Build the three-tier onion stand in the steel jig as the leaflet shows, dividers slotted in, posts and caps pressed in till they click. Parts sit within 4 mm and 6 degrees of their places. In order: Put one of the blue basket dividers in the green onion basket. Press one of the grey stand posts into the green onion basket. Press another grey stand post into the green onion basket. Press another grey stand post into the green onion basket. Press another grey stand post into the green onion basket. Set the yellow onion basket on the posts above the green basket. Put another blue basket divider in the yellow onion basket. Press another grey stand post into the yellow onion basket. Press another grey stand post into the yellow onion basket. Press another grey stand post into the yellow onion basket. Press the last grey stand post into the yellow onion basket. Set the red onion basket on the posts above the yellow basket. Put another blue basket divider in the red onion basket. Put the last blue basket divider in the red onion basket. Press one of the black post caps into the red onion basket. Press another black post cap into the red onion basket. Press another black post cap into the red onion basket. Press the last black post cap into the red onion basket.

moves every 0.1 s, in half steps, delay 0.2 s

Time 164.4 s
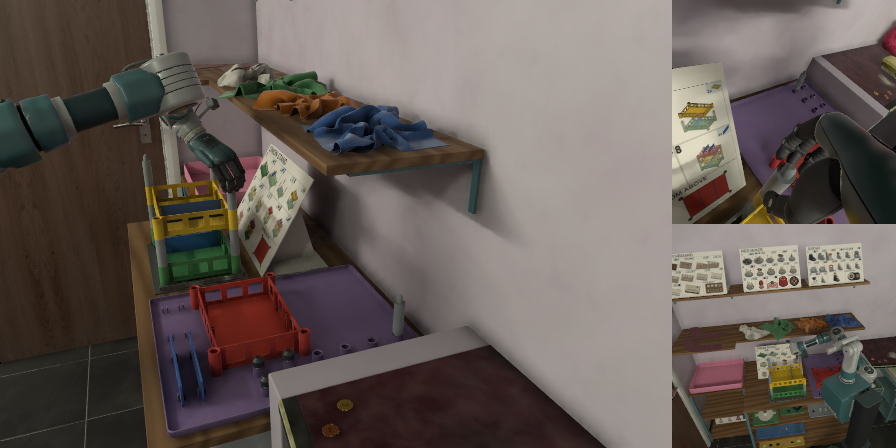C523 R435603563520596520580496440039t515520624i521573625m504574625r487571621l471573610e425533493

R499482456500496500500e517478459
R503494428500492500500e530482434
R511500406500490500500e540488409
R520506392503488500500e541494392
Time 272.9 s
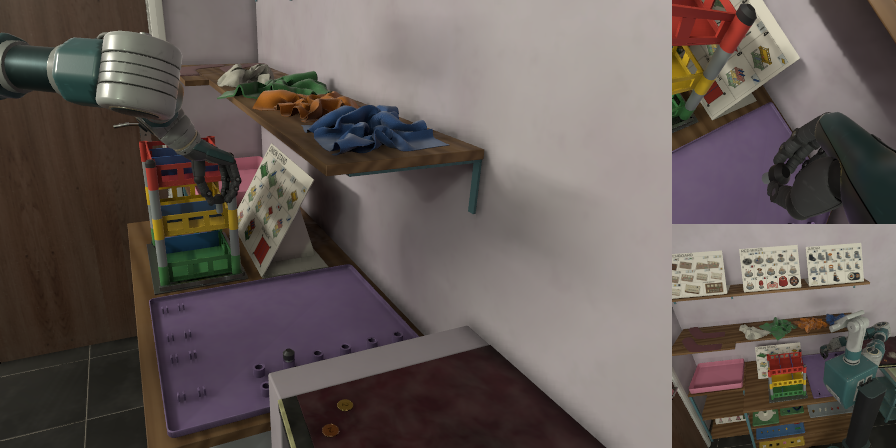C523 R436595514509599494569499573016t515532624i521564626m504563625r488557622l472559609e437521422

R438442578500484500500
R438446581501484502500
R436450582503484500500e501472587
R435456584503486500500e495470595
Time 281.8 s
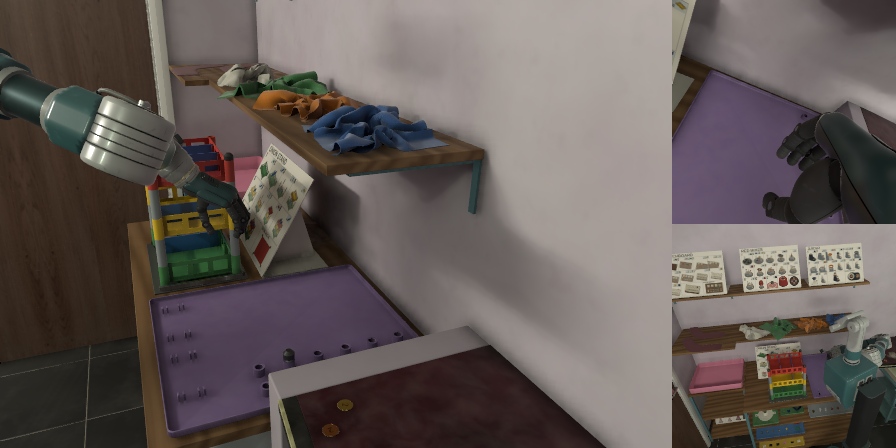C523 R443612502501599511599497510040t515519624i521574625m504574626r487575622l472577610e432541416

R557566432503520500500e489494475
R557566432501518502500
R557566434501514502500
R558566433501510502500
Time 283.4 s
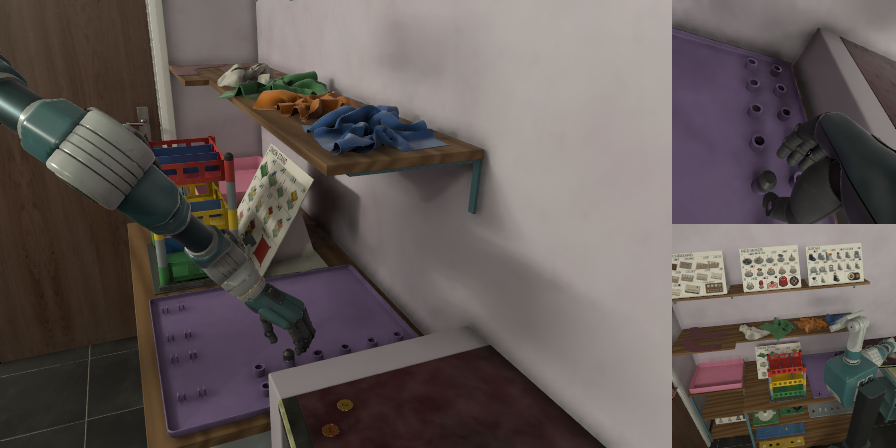C523 R477653464501599514599501488040t515519624i521574625m504574626r487575622l472577610e427545408

R500530506500502497500t500504500i500495500m500494499r500495500l500496500
R498538504r500495500
R498534501t500504500i500495500m500496500r500495500l500496500
R497520500t500503500i500495500m500496500r500495500l500496500
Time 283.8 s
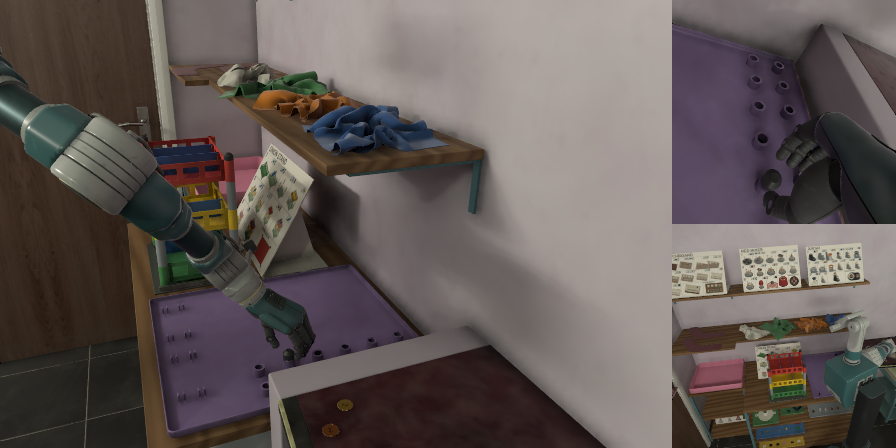C523 R478657465502599514599500487033t515522624i521571625m504570625r487571622l472574610e427548410

Rt500503500i500495500m500496500r500495500l500496500
Rt500503500i500495500m500496500r500495500l500495500
Rt500503500i500495500m500496500r500495500l500495500
R498498501t500503500i500495500m500496500r500495500l500494500
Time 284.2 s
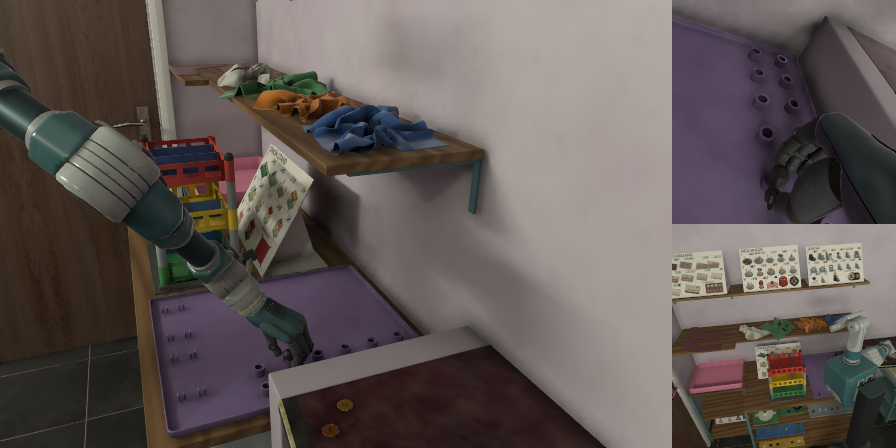C523 R478661465502599514599500487025t515525624i521565625m504565625r488565622l472570610e427551412

Rt500504500i500499500m500496500r500494500l500494500
Rt500499500m500496500r500494500l500494500
R497494500m500496500r500494500l500494500
R497478500t500504499i500496499m501500500r500498500
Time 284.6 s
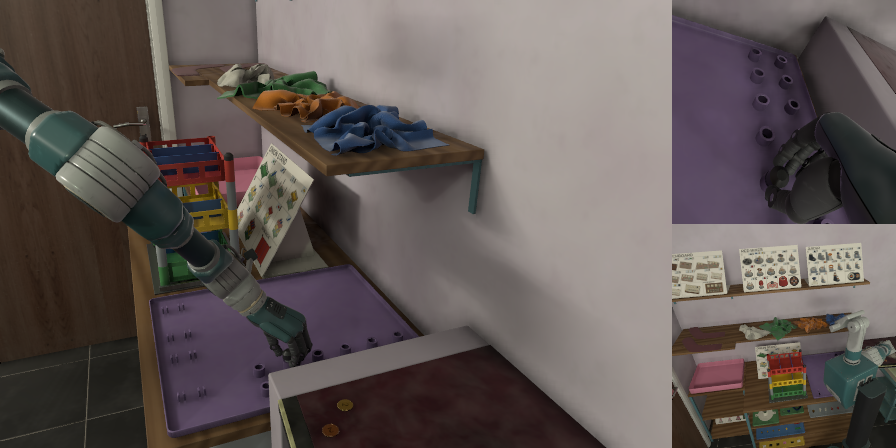C523 R478661465502599514599499487019t515527624i521562626m504561625r487558622l472563610e427551412

R497460500t500512497i500493498m501500499
R497448500t500513497
R496450498t501512497i500493498m500498499
R497468500t502512498m500496499
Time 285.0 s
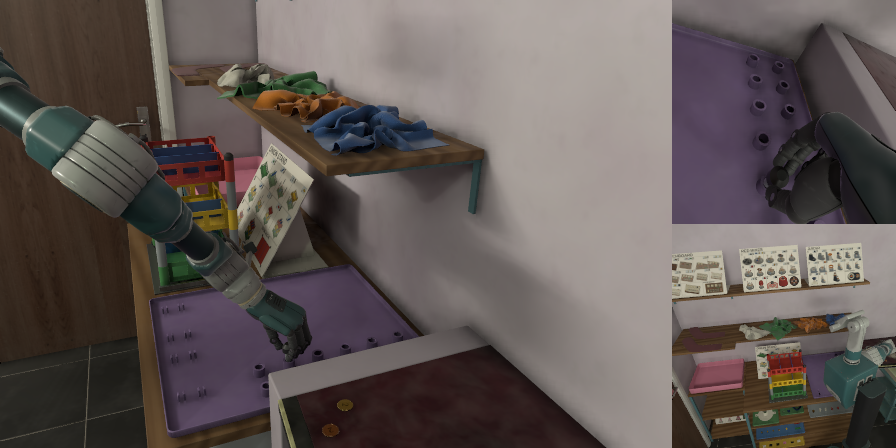C523 R478655465502599514599499487018t515528624i521561626m504561625r487555622l472558610e427549410

Ri500492498
R497498503
Rt501511497
B501501500
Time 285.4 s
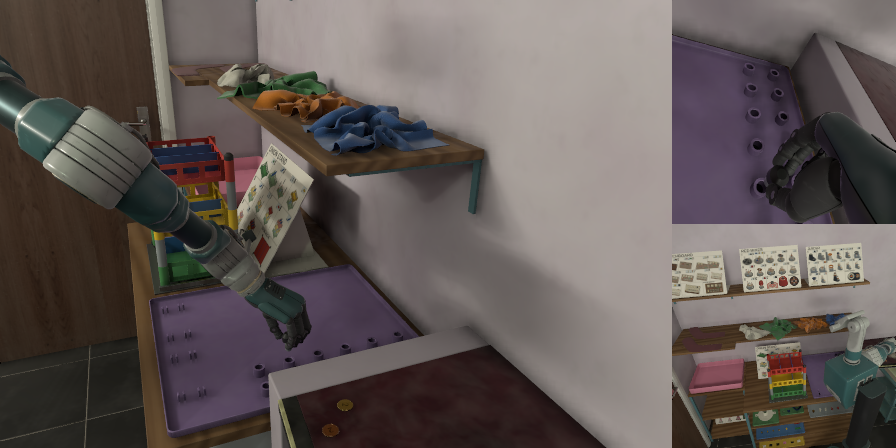C523 R478650465502599514599499487017t515529624i522562626m504561625r487555622l472558610e427545407

B504508500
Rt501512497i499491497m500496498 B511522500
B518537500
R494496508t502513496i499490497 B523547500
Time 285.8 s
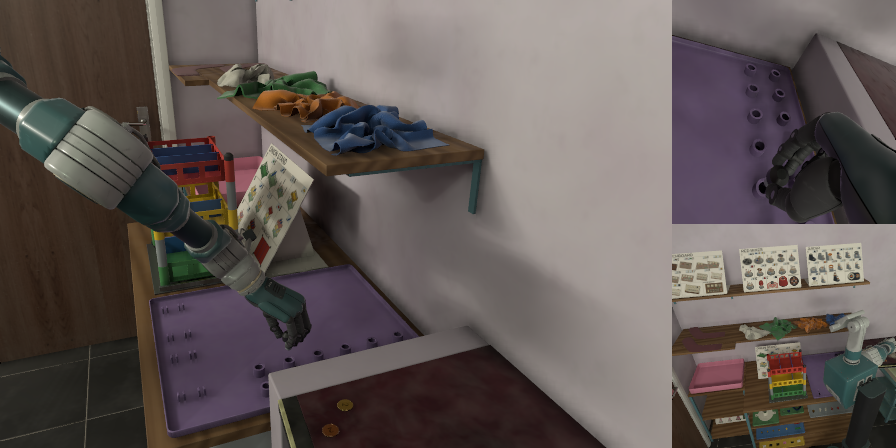C523 R478650466502599514599500487017t516529624i522562626m504561625r487555622l472558610e426545408

B524550500
Rt502514496 B522545500
B517533500
Rt501514496i499489496 B509517500
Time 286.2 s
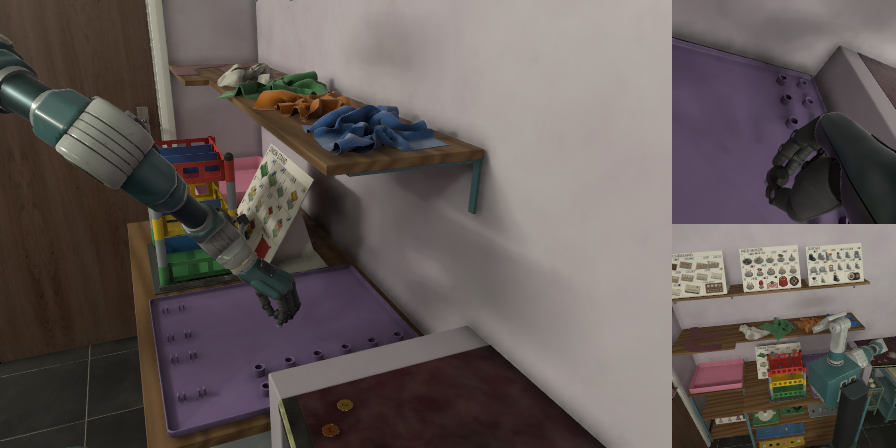C523 R470650487503599514599499487017t516529624i521562626m504560625r487555622l472558610e421545426

Rm500496498
Rt501515496
hold
hold
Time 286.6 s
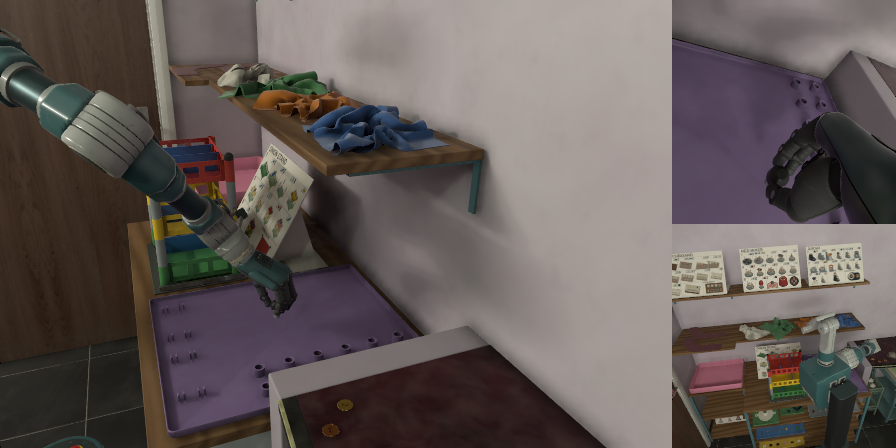C523 R469650493502599514599499487017t516529624i521562626m504560625r487555622l472558610e417544436

hold
hold
hold
hold
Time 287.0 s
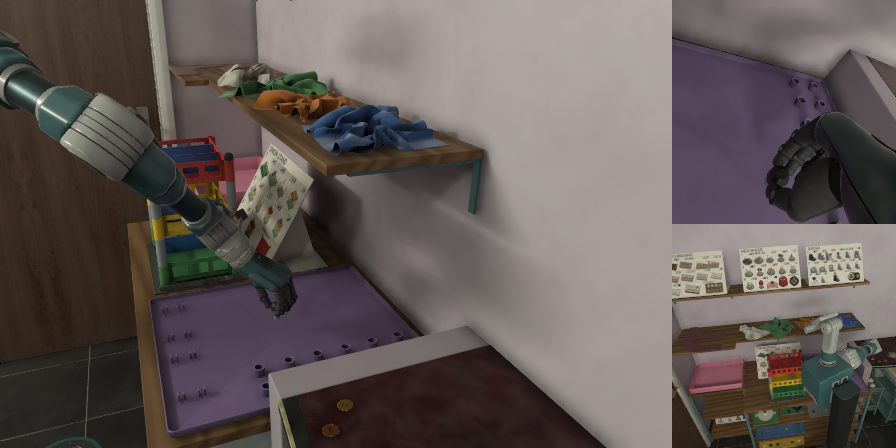C523 R469650493502599514599499487017t516529624i521561626m504560625r487555622l472558610e418545435

R492478499
R481456503500502500500
R466430506t502516495
R450416507500504500500
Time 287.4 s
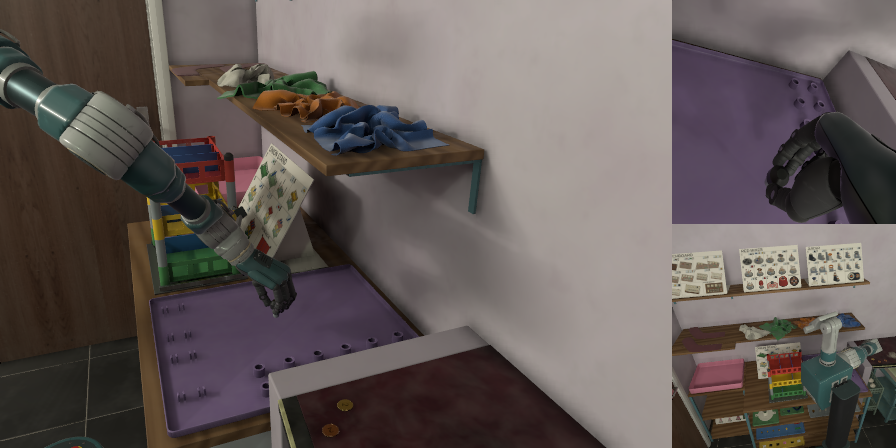C523 R468648493502599514599499487017t516529624i521561626m504560625r487555622l472558610e418544435

R441408512500506500500
R435408517500506500500
R433410524500504500500
R434412528500506500500
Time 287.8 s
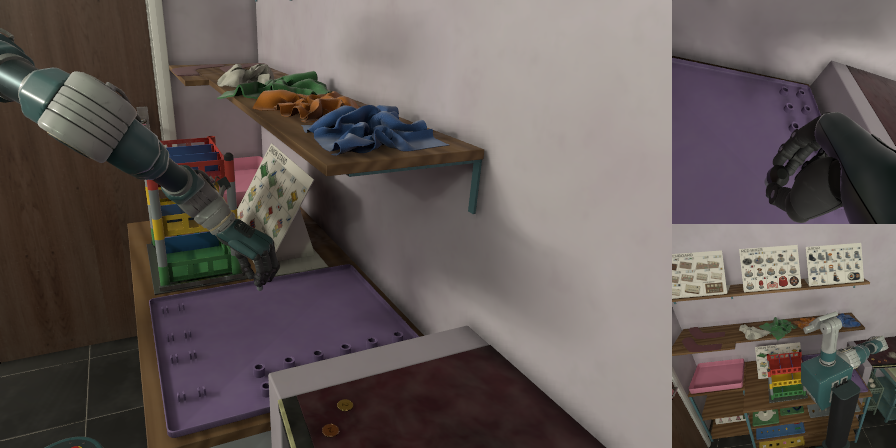C523 R458631495503599514599499483016t516530624i521562626m504560625r487555622l472558610e415536428

R433414532500506500500
R432416538498506501500
R432418546500506500500
R431422552500506500500
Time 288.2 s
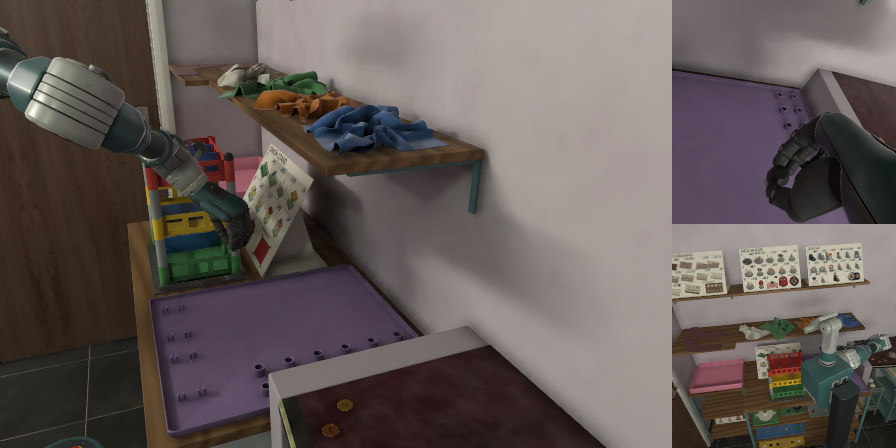C523 R445613501504599514598499479016t516530624i521562626m504560625r487555622l472558610e414531424

R432424556500506500500e527512543
R435428562500508503500
R439432570500508503500
R441438575500506500500
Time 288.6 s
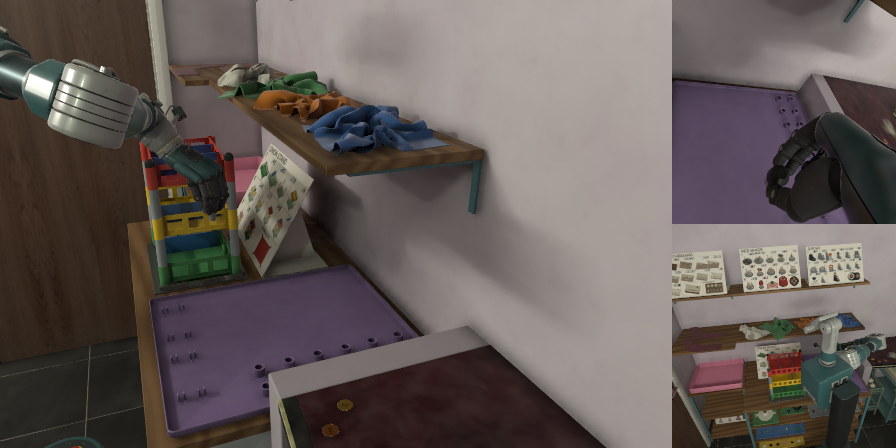C523 R432597511505599514597498475016t516530624i521562626m504560625r487555622l472558610e417532430

R448446572500506500500
R456456565500506500500e532506597
R459462565e534464600
R459460578500504500500e534422621
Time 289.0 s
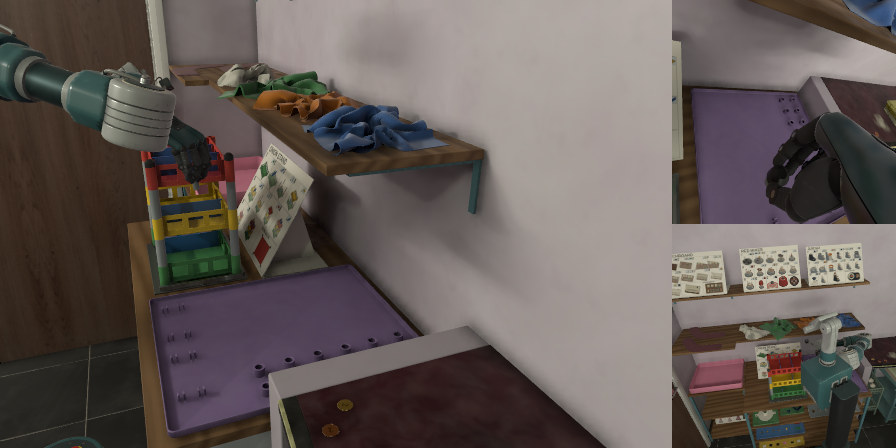C523 R422585525505599513595499470016t516530624i521562626m504560625r487555622l472558610e425539448

R457456591498508501500e528410632
R459458599498508501500e511420634
R462464602500506500500
R466470604500506500500
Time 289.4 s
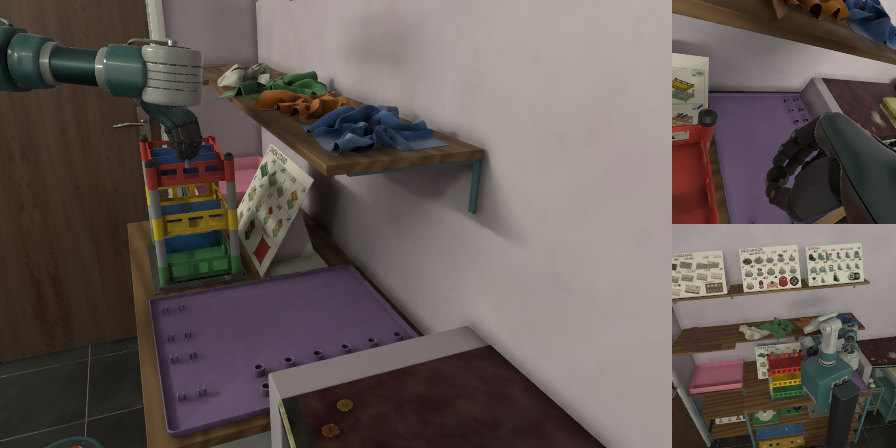C523 R414577541506599513594499466016t516530624i521562626m504560625r487555622l472558610e432527473

R470476606501506502500e473416612
R474482607501506502500e459398611
R481482609500506500500e448406604
R483490611500506500500e442438598
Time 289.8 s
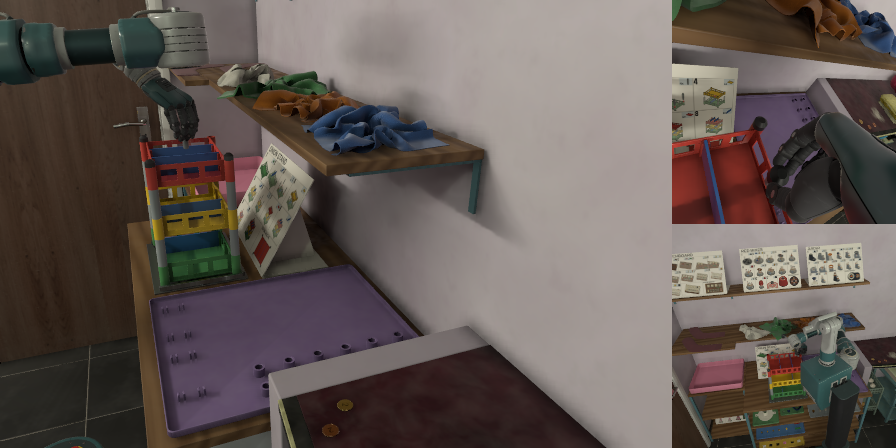C523 R409572563507599512592499461016t516530624i521562626m504560625r487555622l472558610e429515498

R490492613500506500500e443468593
R493500610500506500500t501515496i499488496e447504586
R497504609500506500500e448520580
R501510608502506499500e442528580
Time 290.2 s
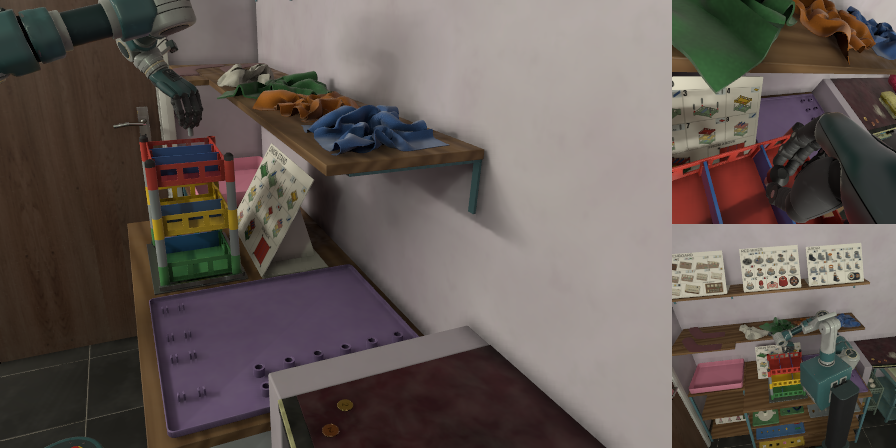C523 R406570586507599511590498457016t516530624i521562626m504560625r487555622l472558610e417500519

R505512610502504499500e438540578
R506518607503504500500e438562572
R509520598503504500500e436576567
R509522574502504499500e438570557
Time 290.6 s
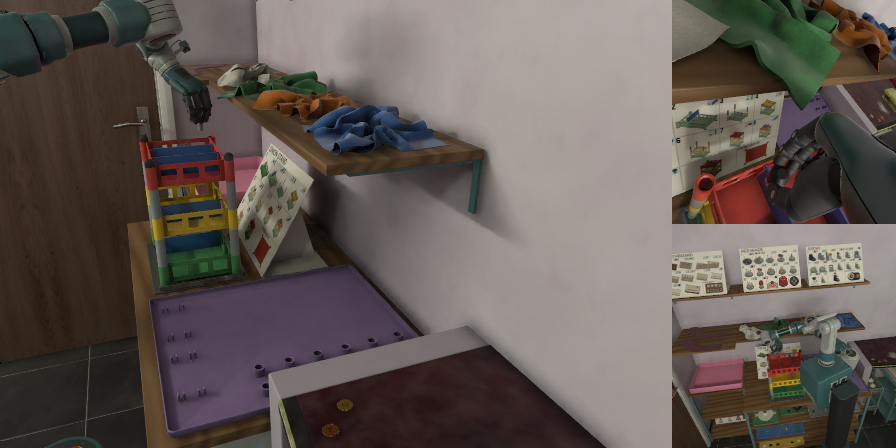C523 R407572609508599511588498453017t516530624i521562626m504560625r487555622l472558610e405505536

R508520549e449556542
R504512523e472536522
R501506504500500500500e488520508
R500502497
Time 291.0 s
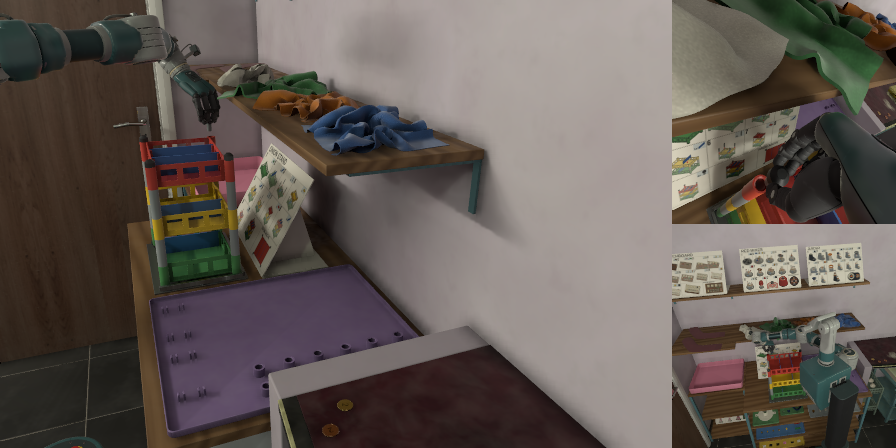C523 R409575624508599511587498451017t516530624i521562626m504560625r487555622l472558610e393517547

hold
R499500498502500499500
hold
hold
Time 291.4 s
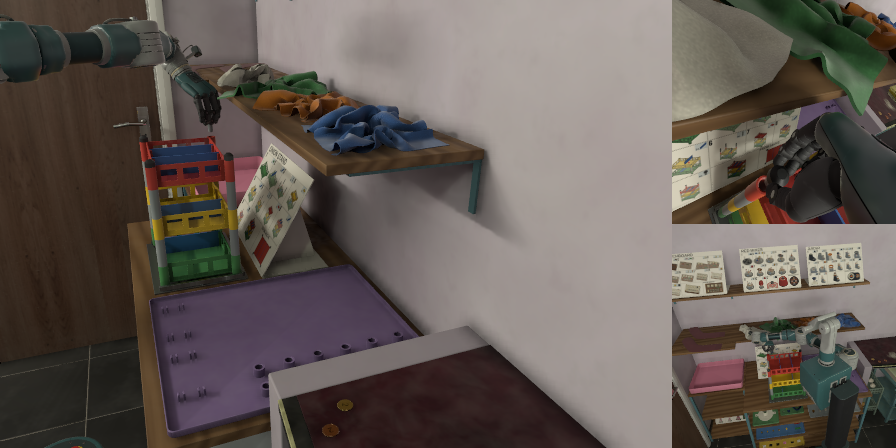C523 R409576624508599511587498451017t516530624i521562626m504560625r487555622l472558610e392520548

hold
hold
R498500494
hold
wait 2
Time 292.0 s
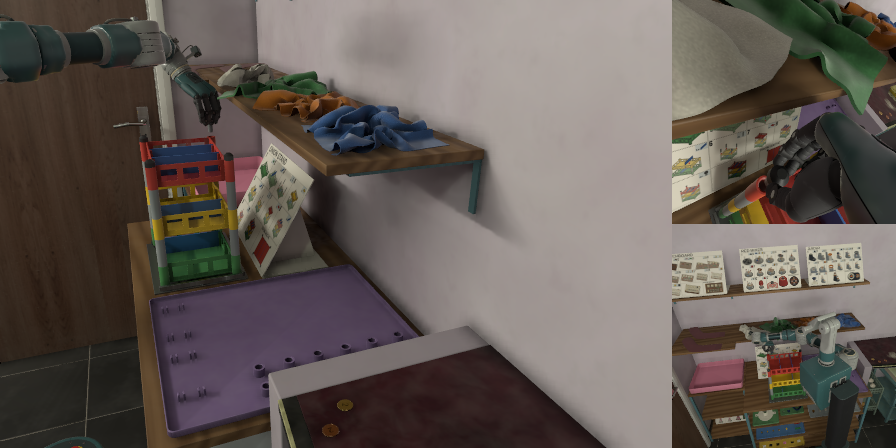C523 R409576623509599512587498451017t516530624i521562626m504560625r487555622l472558610e392520548

R499504498500500503500t502518494i499486495m501495498
R500510500502500506500t502522492i499484494m501494498
R500518500t502523492
R499522498t502524492i500482494m500492498r500499500l500499500
R497526497m500492497
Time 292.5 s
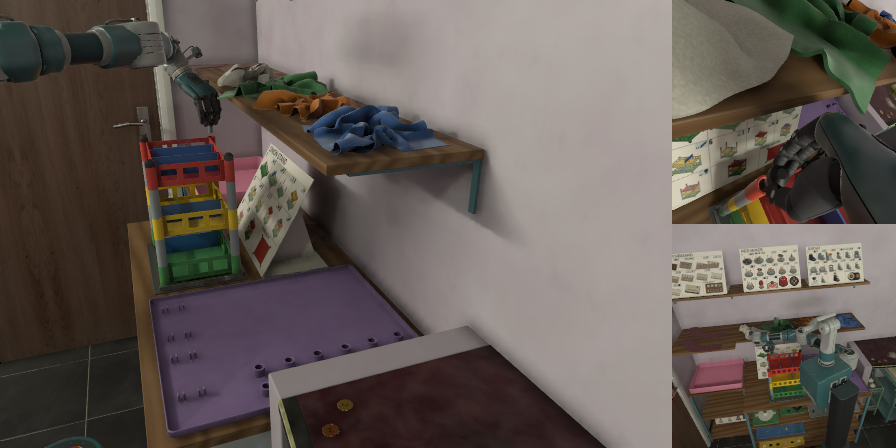C523 R409577624507599512587500451016t516530624i520562626m504560625r487555622l472558610e393520548

R497528497
R497528497
R499526498
R499514498
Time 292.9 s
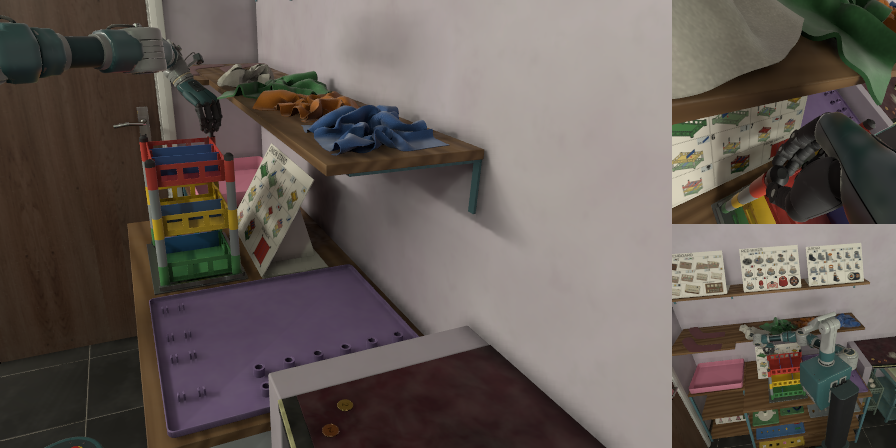C523 R410582624506599512587501451016t516530624i522561626m504560625r487555622l472557610e393523547

R497506497
hold
hold
R499516498t503529489i498480492m501492497
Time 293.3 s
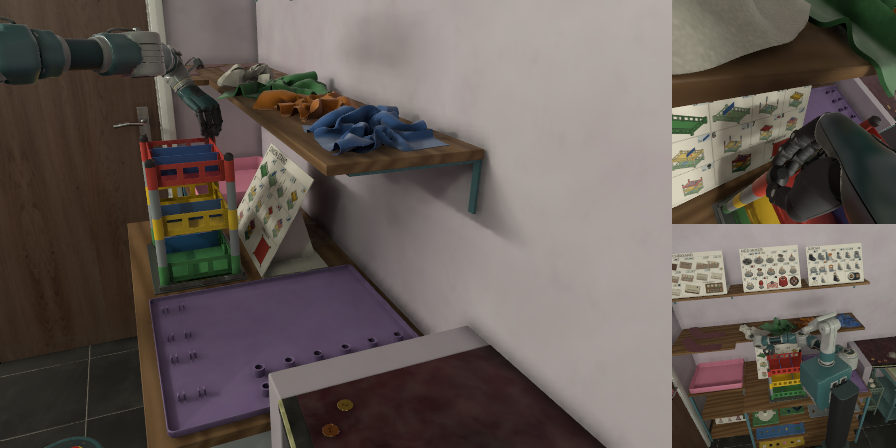C523 R410585623506599513587501451015t516530624i522561626m504560625r487554622l472557610e392525548

R497528497t503530488i498479491m501491496
R497532497
R499536498t503532487i500481493m500492497
R497536500t503532487
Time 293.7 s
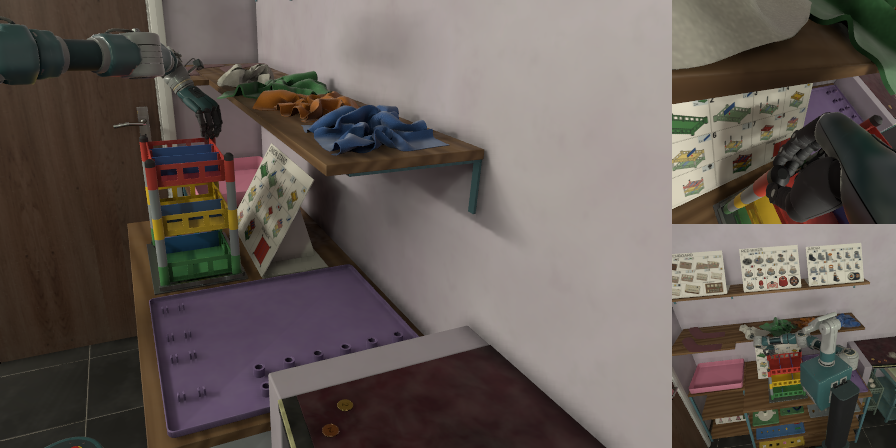C523 R410586623507599514587501451015t516530624i520561626m504559625r487554622l472557610e392526548

R496534498
R499522498
R499508498
R499498498
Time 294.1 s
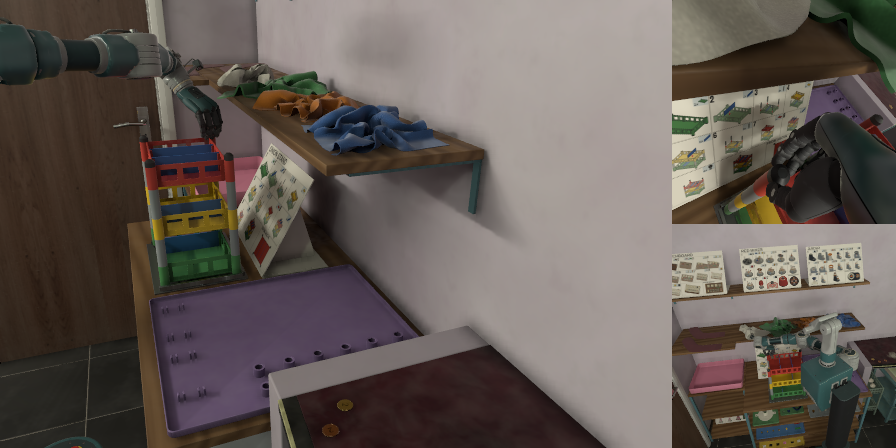C523 R409586624507599514587500451015t516530624i523561626m504559625r487554622l472557610e391526548

R499492498
R497490497
hold
hold
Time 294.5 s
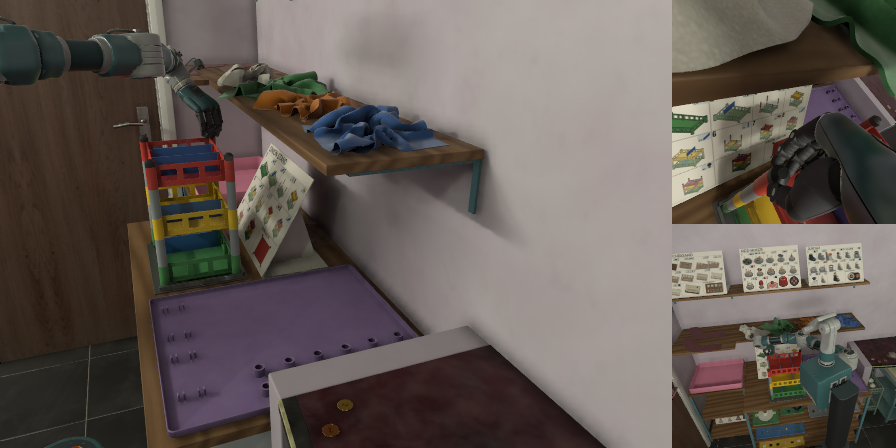C523 R409585624506599512587501451015t515531624i523561626m503560625r487554622l472557610e392526548

hold
hold
Rt503530487i497480492m501490495
R499500498t502523492i497485495m501492497
R499506498t501508498i499495499m500497499
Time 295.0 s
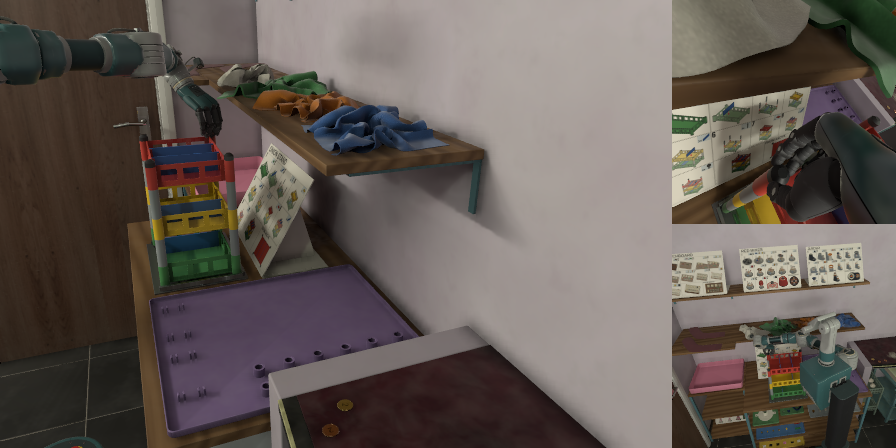C523 R409585624506599512587501451015t516531624i523562626m503560626r487554622l472557610e392525548

R499510498t500499500i501500500m500501500r500501500l500501500
R497508497i501501500m500502500r500502500l500502500
R497506497t500499500i501502500m500502500r500503500l500503500
Rt500499500i500502500m500503500r500503500l500503500
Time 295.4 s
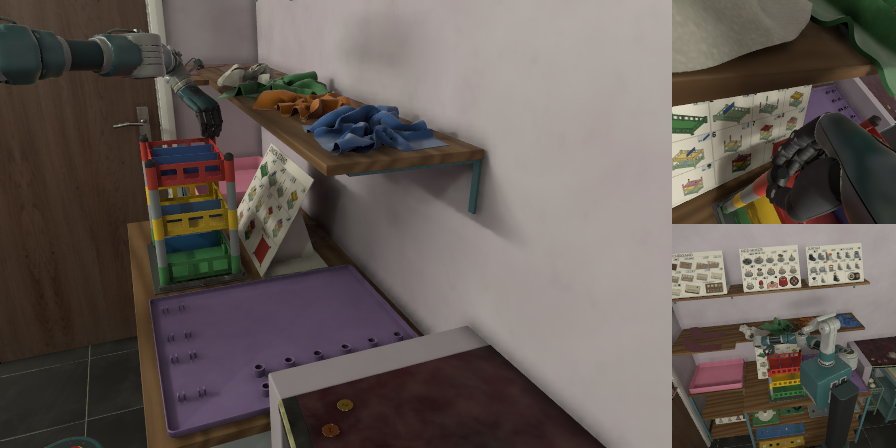C523 R410585624506599513587501451018t515529624i523563627m503561625r487555622l472557610e392526548

R499498498t500496500i500506499m500506500r500507500l500507500
R497480497t500490500i499510499m500511500r499518501l500513500
R493460498t500487500i499513499m501514500r499518500l500518500
R474444501t500491500i499509500m501510500r501511499
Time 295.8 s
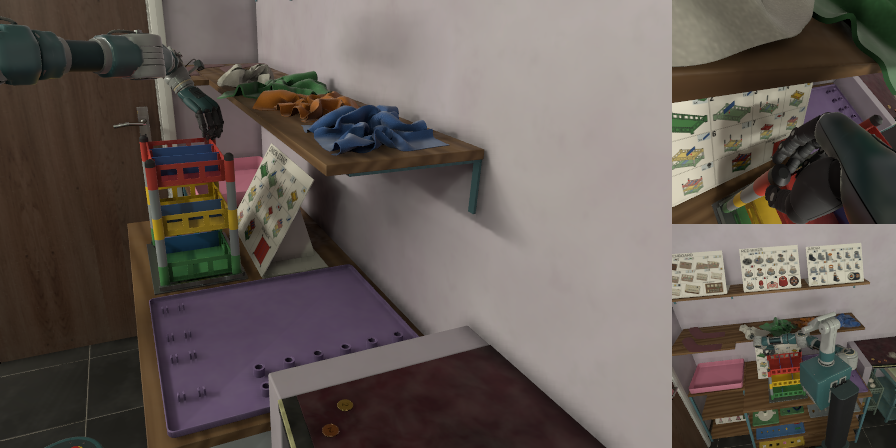C523 R410586624506599512587501451025t515526624i523567626m503566625r487560622l472563610e392526548

R454434503t500496500i499504500r501507499l500508499
R439426495m500501500r501503500
R436422482
R443420462e515452490
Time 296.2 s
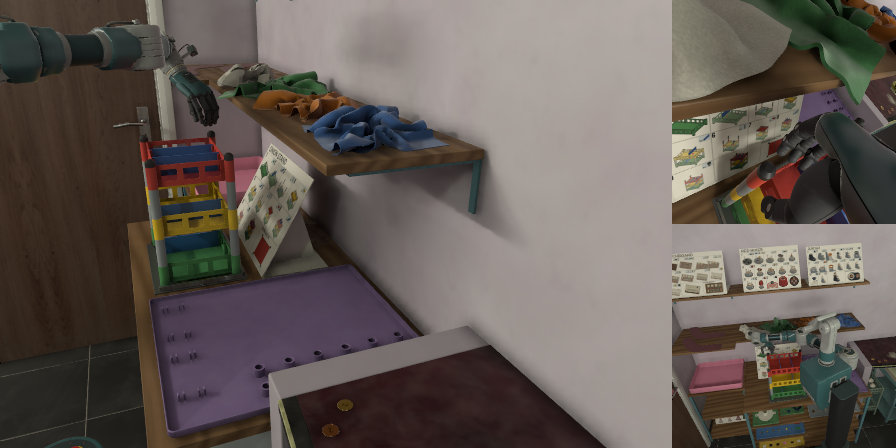C523 R404574624506599513587501451047t515516624i521577626m504578626r488577621l472579609e392521548

R450420448t500501500e523438480
R461424434e532426467
R468434424e534424460
R483450419e539430450
